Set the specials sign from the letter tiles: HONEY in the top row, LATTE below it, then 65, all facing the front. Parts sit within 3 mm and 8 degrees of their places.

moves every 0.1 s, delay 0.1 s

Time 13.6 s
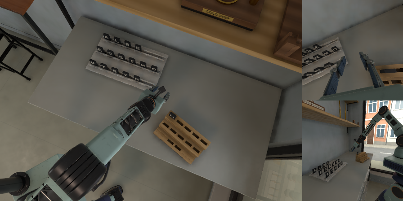C573 R515738334534576555585501447053e461618246

R491515552500493499500
R491517552500493499500
R491519550501494500500
R492521547501495500500
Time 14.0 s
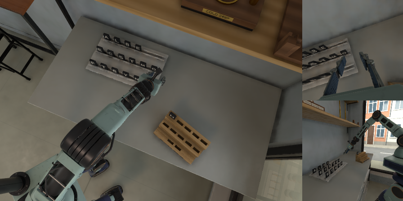C573 R511744357528577558590500456053e461629262

R494524542501495499500
R495524533
R498523523500498500500
R499518512
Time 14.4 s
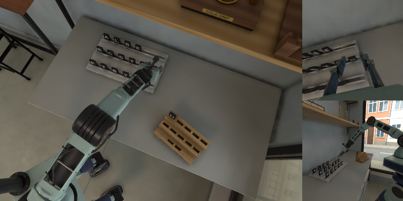C573 R508754375524576560593500462053e461643274

R500512504
R501506501
R501503500
hold
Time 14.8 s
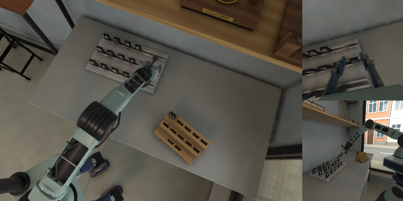C573 R508760379524577560593500463053e462648278

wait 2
R500500500
R500501500
R499503500
R499507499
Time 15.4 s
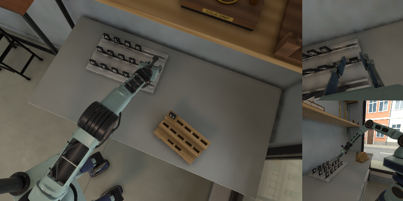C573 R508761379524576560593500463053e462649278

R499510499
R500512500
R500510500
R500507500
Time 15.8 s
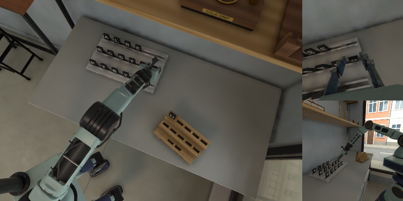C573 R507764378524576560593500463053e463651278

hold
hold
R500500500500500500472
hold
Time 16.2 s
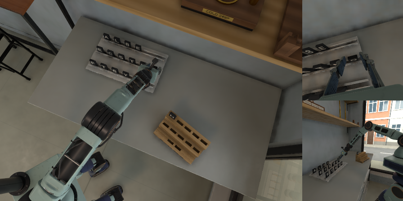C573 R507766378524576560593500463054e464653278

hold
hold
hold
hold
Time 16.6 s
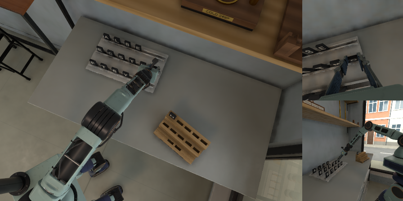C573 R507766378524576560593500463035e464653278

hold
hold
R500494500
R500487499
R500474495
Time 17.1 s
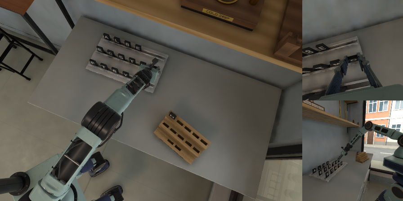C573 R507765378524576560593500463034e463652278

R501465490500501500500
R503458479500503500500
R504459468500504500500
R505463461500504500500
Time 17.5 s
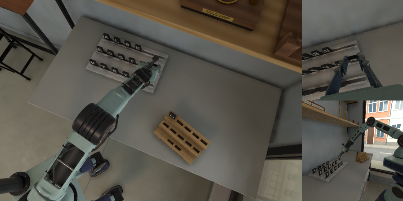C573 R508751374525576560592500461034e460640273

R506468456500504500500
R506473453500505501500
R506476451499505501500
R507479450499505501500
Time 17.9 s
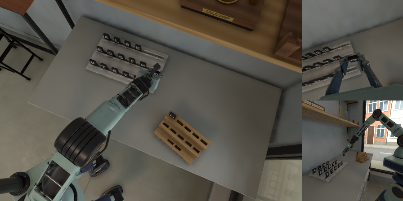C573 R510737355529576559589500455034e458624258

R509481449500506500500
R510484448500506500500
R510486448499506500500
R511489448499506501500
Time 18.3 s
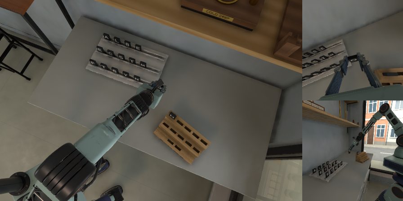C573 R513728333534576556585500447034e456613242

R513491448500506501500
R515494448500505500500
R517497449500504500500
R521503452500504500500
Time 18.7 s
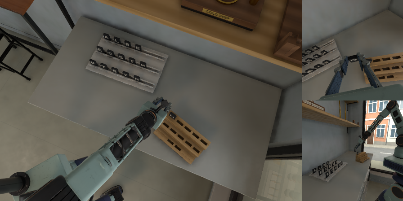C573 R518724310539576552580500440034e454608226

R524509457500504500500
R527516470500504501500
R527521484
R524523499
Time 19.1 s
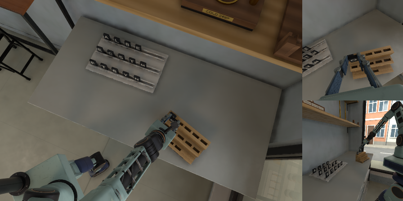C573 R528728292542576550577501436034e460610212

R520521507500501499500
R513515509
R507509507
R503504503
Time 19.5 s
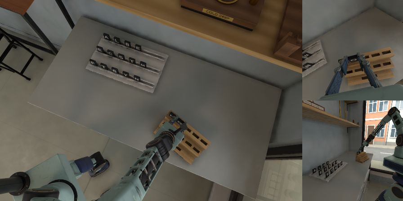C573 R537737293542576550576500435034e469618215

R501502501
hold
hold
hold
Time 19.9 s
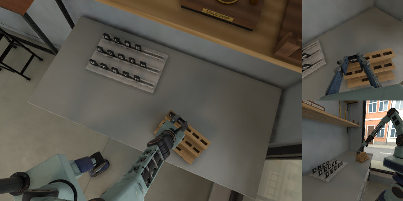C573 R538738294542576549576500435034e470619216

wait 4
R500500499
R500501499
R499502499
R500504499
R500504499e504504497
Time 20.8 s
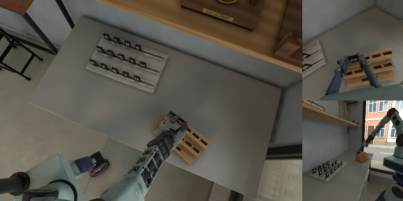C573 R538738294542576550576500435034e470619216

R500505500
R500506500
R500506500
R500505500
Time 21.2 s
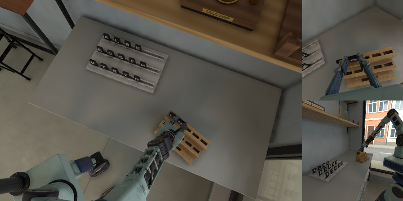C573 R538740293542576549576500435034e472620215

R500505500
R500504500
R500503500
hold
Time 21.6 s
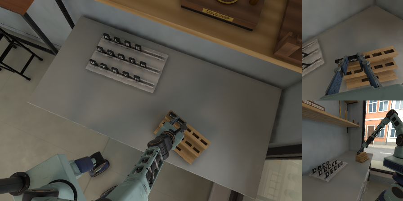C573 R538743293542576550576500435034e473622215

hold
R500500500500500500510
R500500500500500500504
hold
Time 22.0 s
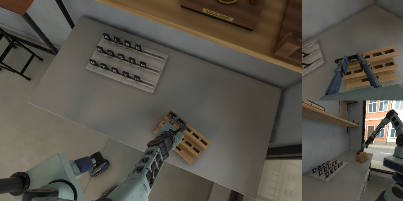C573 R538743293542576549576500435036e474622215

hold
hold
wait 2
R498496497
R495492495
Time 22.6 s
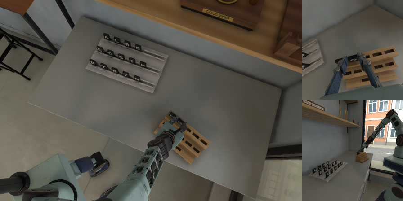C573 R538743293542576549576500435039e474622215

R490487494
R486484496500499500515
R480487506500498500500
R473491518500497500500
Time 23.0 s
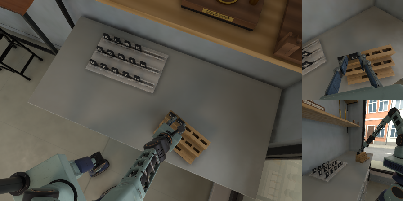C573 R534738291542576550576500435040e469617213

R469497530500496500500
R468502536500496500500
R468506540500495501500
R469507541500494501500
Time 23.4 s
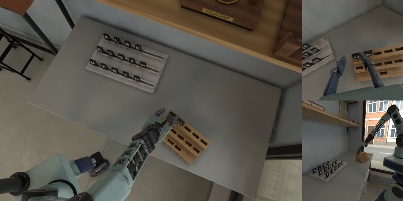C573 R521736303540576552579500439053e464614221

R470508542500494500500
R470510542500493500500
R472512542500493500500
R473512541500493500500
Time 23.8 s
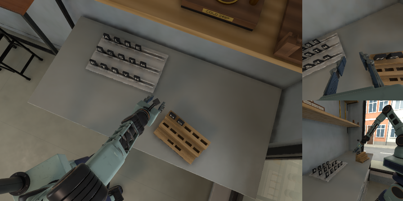C573 R508740321534576555585501447054e463616235

R473513541500494500500e498512532
R472514542500494500500e497514533
R473516542500494500500e496516534
R474517541500495500500e494517534
